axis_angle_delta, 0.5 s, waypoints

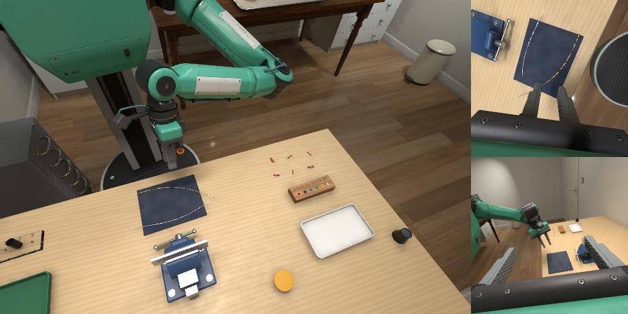R 436 -313 362, 23 97 -12, 97 -22 5, 110. L 479 57 122, 26 -14 -96, -97 -3 -26, 26. Camera 864 7 632, -50 32 -80, 49 87 5

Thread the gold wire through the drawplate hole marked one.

right position: 0.0 0.0 0.0; rotation: -0.47 -0.86 0.19 0.1
left position: -0.8 -6.9 -8.0; rotation: 0.46 0.62 -0.63 21.7
